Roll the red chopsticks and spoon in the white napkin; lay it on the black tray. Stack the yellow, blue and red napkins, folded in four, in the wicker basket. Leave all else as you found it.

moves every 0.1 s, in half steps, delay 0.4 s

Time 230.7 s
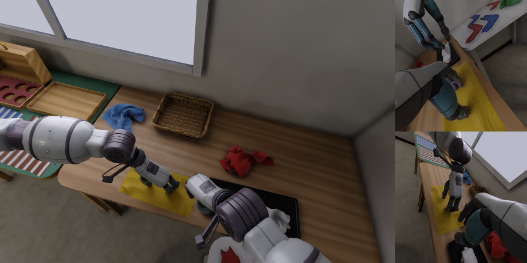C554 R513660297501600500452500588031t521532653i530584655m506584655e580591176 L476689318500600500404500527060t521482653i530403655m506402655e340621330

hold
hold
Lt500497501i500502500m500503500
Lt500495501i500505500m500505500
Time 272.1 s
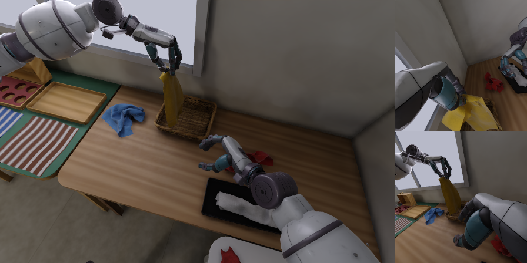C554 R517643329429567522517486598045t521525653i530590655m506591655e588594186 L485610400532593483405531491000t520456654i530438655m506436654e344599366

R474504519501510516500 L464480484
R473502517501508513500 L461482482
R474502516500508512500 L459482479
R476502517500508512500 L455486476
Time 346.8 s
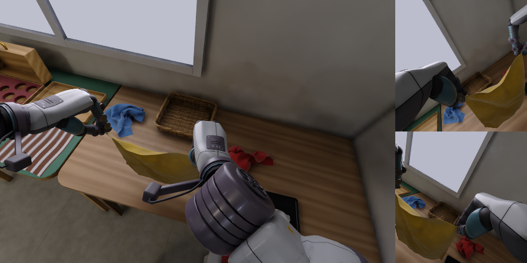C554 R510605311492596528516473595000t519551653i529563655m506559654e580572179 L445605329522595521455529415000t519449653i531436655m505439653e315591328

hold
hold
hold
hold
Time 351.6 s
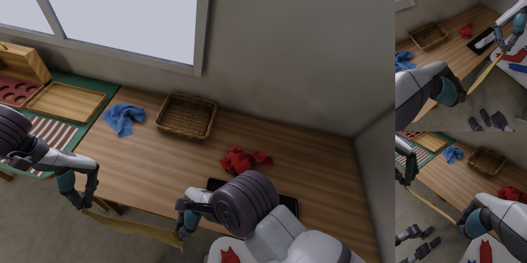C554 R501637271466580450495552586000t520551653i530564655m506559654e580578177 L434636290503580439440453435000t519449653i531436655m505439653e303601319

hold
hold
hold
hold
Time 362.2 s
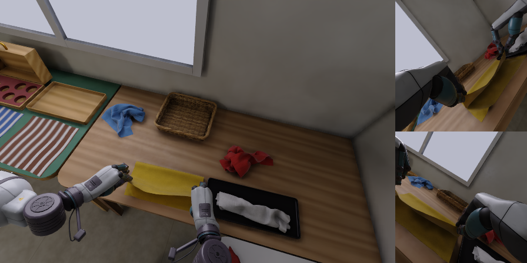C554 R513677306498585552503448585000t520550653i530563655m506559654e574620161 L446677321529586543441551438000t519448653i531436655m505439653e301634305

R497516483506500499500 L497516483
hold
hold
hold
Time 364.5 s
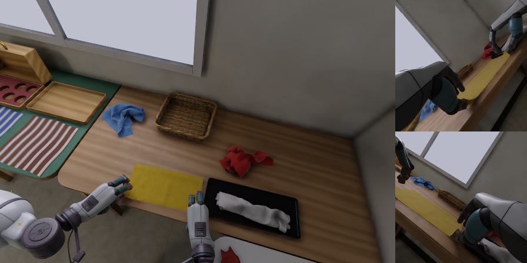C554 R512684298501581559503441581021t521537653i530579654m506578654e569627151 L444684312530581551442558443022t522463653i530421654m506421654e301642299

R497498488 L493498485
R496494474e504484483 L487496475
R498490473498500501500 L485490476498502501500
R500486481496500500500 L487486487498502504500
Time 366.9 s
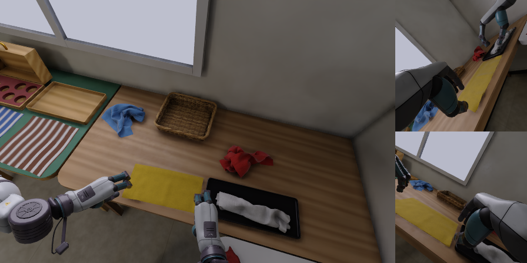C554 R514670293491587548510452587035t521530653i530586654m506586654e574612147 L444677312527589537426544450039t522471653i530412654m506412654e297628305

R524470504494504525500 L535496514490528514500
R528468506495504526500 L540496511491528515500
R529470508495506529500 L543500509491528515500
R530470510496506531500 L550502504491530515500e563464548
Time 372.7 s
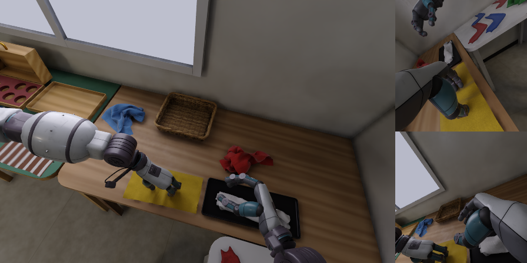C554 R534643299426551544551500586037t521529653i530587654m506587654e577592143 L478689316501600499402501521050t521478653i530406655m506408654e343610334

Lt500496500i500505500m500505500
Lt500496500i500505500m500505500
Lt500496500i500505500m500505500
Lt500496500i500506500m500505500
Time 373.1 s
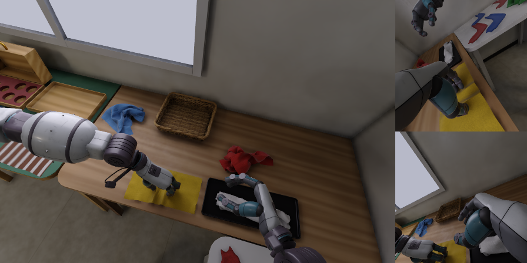C554 R534643299426551544551500586037t521529653i530587654m506587654e577592143 L478689316501600499402501521043t521474653i530411655m506412655e343610334

Lt500495500i500506500m500505500
Lt500495500i500506500m500505500
Lt500495500i500506500m500505500
Lt500495500i500506500m500505500
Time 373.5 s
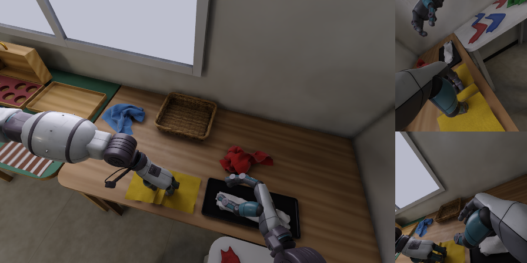C554 R534643299426551544551500586037t521529653i530587654m506587654e577592143 L478689316501600499402501521034t521471653i530415655m506418655e343610334

Lt500495500i500506500m500505500
Lt500495500i500506500m500505500
Lt500495500i500507500m500506500
Lt500495500i500507500m500506500
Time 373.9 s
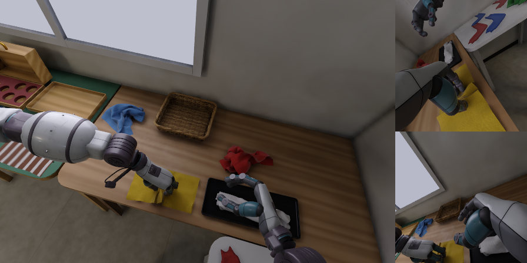C554 R534643299426551544551500586037t521529653i530587654m506587654e577592143 L478688316501600499402501521023t521466653i530422655m506424655e343610334

Lt500494500i500507500m500506500
Lt500493499i500504499m500506499
L497508499t500497499i500502499m500507499
Lt500495499i500506499m500503499
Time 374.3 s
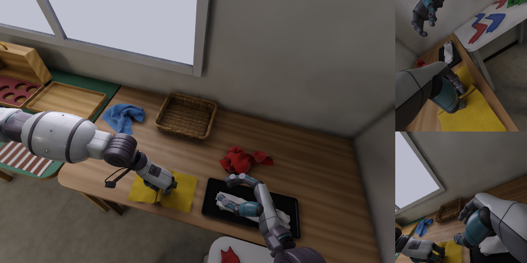C554 R534643299426551544551500586037t521529653i530587654m506587654e577592143 L478688316501600499402501521011t521461654i530429655m506430655e343610334

L498508501t501490498i500509498m501504498
L498508501500500500500t501484496i499512496m501505497
Lt501482495i499512496m501507497
Li499511496
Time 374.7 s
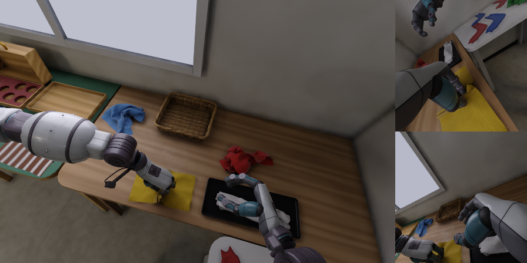C554 R534643299426551544551500586037t521529653i530587654m506587654e577592143 L478688316501600499402501521006t521460654i530432655m505434656e343610334

hold
Lt501483495
hold
hold
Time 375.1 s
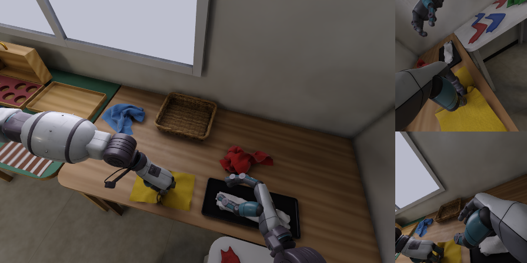C554 R534643299426551544551500586037t521529653i530587654m506587654e577592143 L478688316501600500402501521001t522457654i530436655m506435655e343610334

Li499511496
Lm500507497
hold
hold
L498508501
Lt501482495i500512496
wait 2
Lm501507497
L498508501t501481494i499511496
hold
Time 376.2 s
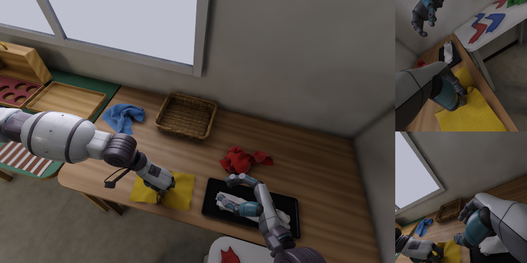C554 R534643299426551544551500586037t521529653i530587654m506587654e577592143 L478688316501600500402501521000t522457654i529436655m505436655e343610334

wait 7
L498490501
L498478501
L498470501
L498466501
L500462500
L500460500
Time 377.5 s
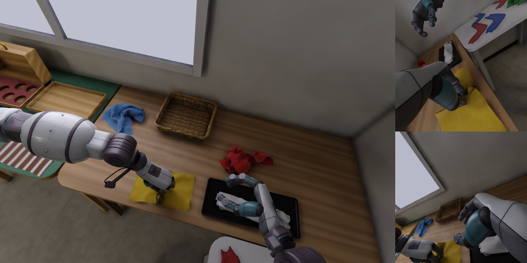C554 R534643299426551544551500586037t521529653i530587654m506587654e577592143 L478688316501600499402501521000t522457654i530438655m505436656e343609334

L500458500e500476504
L500456500e499472506
L500456500
L499454503501502502500
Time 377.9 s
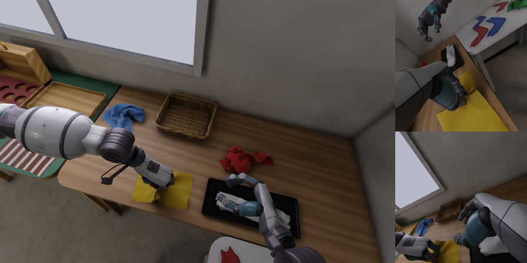C554 R534643300426551544551500586037t521529653i530587654m506587654e577592143 L478680316501600500402501521000t522457654i530438655m505436656e342606335

L500452507
L501452509500504500500
L501452509
L500452512498502501500
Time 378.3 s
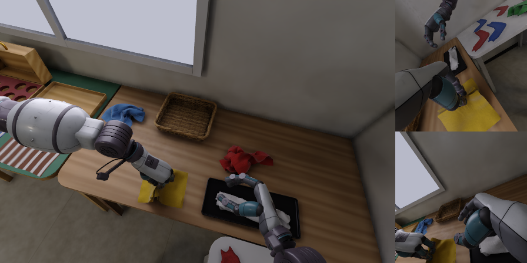C554 R534643300426551544551500586037t521529653i530587654m506587654e577592143 L478671316501600500402501521000t522457654i530438655m505436656e341602336

L500454514499502503500e505472504
L501454516e502472503
L501456516500502500500e497476502
L499458517500502500500
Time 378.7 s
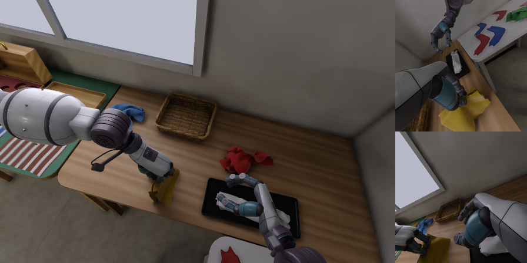C554 R534643300426551544551500586037t521529653i530587654m506587654e577592143 L478661318501600500403501523000t522457654i530438655m505436656e341597336

L499460517
L499462517501502502500
L499464517
L499466517500502500500
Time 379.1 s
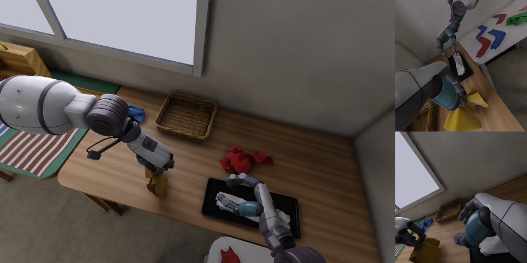C554 R535643300426551544551500586037t521529653i530587654m506587654e577592143 L478651321500600500403500524000t522457654i530438655m505436656e341592337

L499468517498502501500
L501470516
L501480509
hold
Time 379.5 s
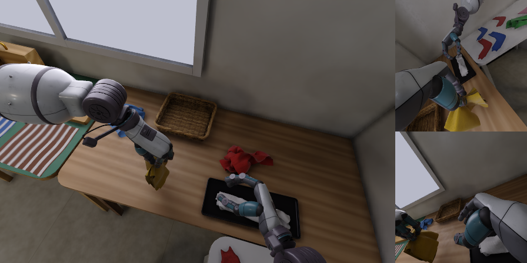C554 R534643300426551544551500586037t521529653i530587654m506587654e577592143 L478643325500600500403500526000t522457654i530438655m505436656e341589337

L500500500
hold
hold
hold
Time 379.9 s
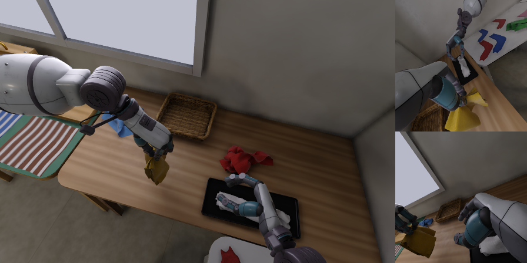C554 R534643300426551544551500586037t521529653i530587654m506587654e577592143 L478637328500600500404500527000t522457654i530438655m505436656e341587337

hold
hold
hold
hold
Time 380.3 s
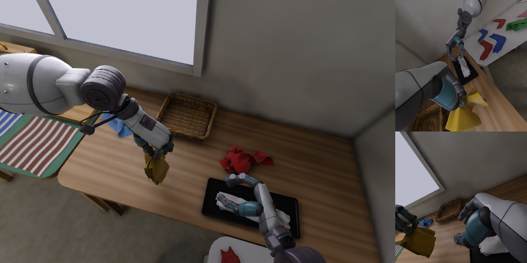C554 R534643300426551544551500586037t521529653i530587654m506587654e577592143 L478637328499600500404500527000t522457654i530438655m505436656e341587337

hold
hold
hold
hold
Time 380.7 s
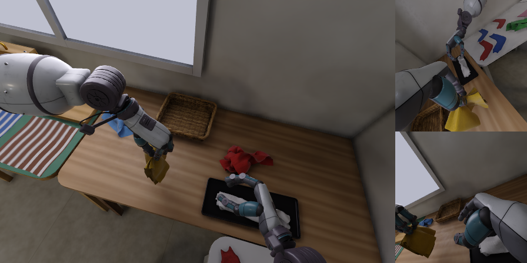C554 R534643300426551544551500586037t521529653i530587654m506587654e577592143 L478637328499600500404500527000t522457654i530438655m505436656e341587337

hold
hold
hold
hold
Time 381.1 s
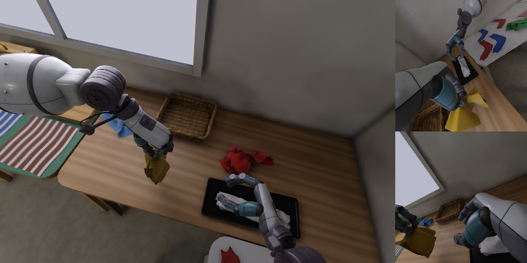C554 R534643300426551544551500586037t521529653i530587654m506587654e577592143 L478637328499600500404500527000t522457654i530438655m505436656e341587337

L499492510500504500500
L500486519502506499500e503490501
L500480526500508500500e501488502
L500480526500508500500
L499482524500508500500
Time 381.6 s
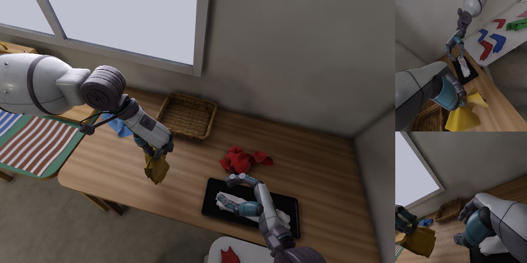C554 R534643300426551544551500586037t521529653i530587654m506587654e577592143 L478637328499600500404500527000t522457654i530438655m505436656e341587337

L500480523500506500500
hold
L500496504
hold
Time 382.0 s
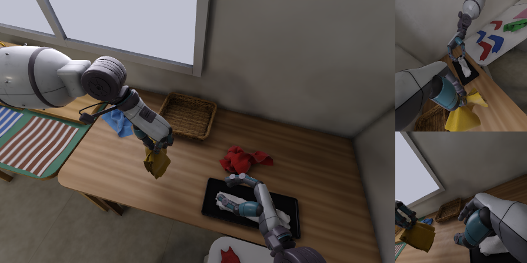C554 R534643299426552544551500586037t521529653i530587654m506587654e577592143 L477634332500600500405500532000t522457654i530438655m505436656e342585338

hold
B503501500
B514503500
B530507500
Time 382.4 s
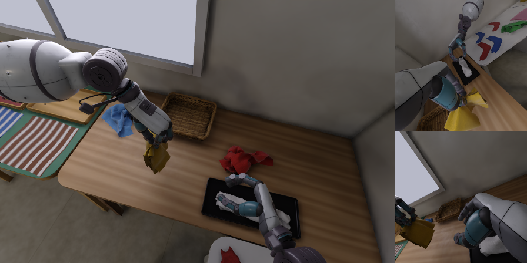C554 R534643300426552544551500586037t521529653i530587654m506587654e577592143 L477631335500600500406500534000t522457654i530438655m505436656e343585338

B544510500
B552512500
B553512500
B547510500
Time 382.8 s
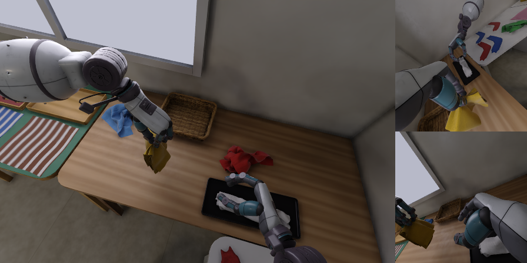C554 R535642301426551544551500586037t521529653i530587654m506587654e578592145 L478630336500600500406500534000t522457654i530438655m505436656e344585340

B535507500
B519504500
L497494492502500499500
hold
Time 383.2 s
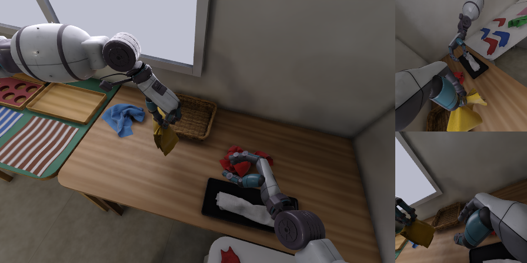C554 R541643322426552544551500586037t521529653i530587654m506587654e583592165 L484632358500600500406500534000t522457654i530438655m505436656e349585360

hold
hold
L502504503
hold
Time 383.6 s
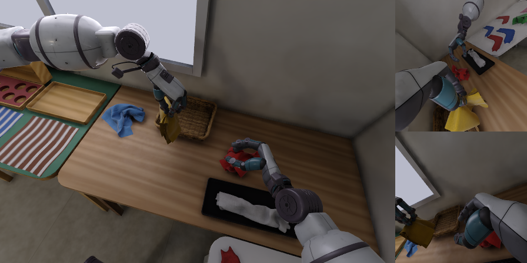C554 R544643332426552544551501586037t521529653i530587654m506587654e586592175 L487632368500600499406500534000t522457654i530438655m505436656e352585370

hold
hold
hold
hold
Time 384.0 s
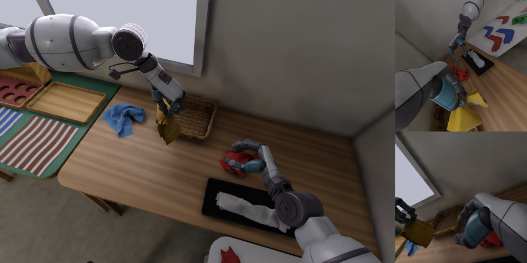C554 R544643331426552544551500586037t521529653i530587654m506587654e586592174 L486631366500600500406500534000t522457654i530438655m505436656e352585369

L503500517500502500500
L504500533500504500500
L505500539500504500500
L505502542500504500500
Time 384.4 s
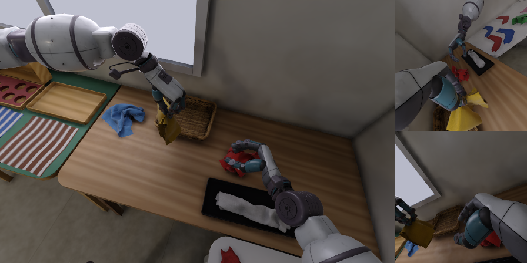C554 R543643331426551544551500586037t521529653i530587654m506587654e586592174 L486631366500600500406500534000t522457654i530438655m505436656e352585369

L506500543500504500500
L505500546500506500500
L506500548500506500500e524498504
L508500551501506502500e524494504
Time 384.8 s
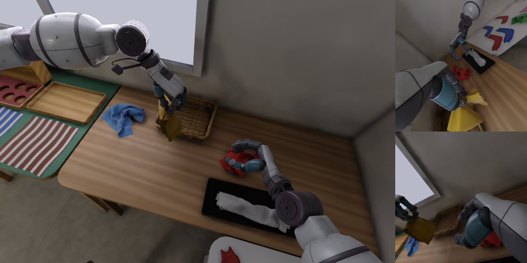C554 R544643331426552544551500586037t521529653i530587654m506587654e586592174 L487631372500600500407500536000t522457654i530438655m505436656e354586369

L507500552501506502500e525500503
L506502551500506500500e528506504
L507502550500504500500e525502503
L506506548e525502503
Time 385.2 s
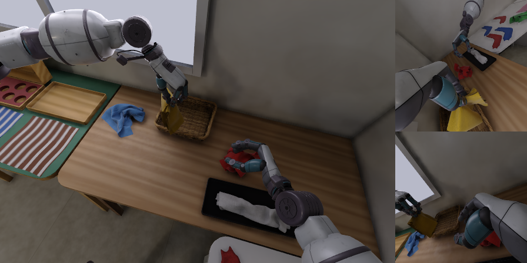C554 R544643331426552544551500586037t521529653i530587654m506587654e586592174 L488631381500600500408500540000t522457654i530438655m505436656e358587370

L507510545e523502502
L506516543
L505522539
L504520537
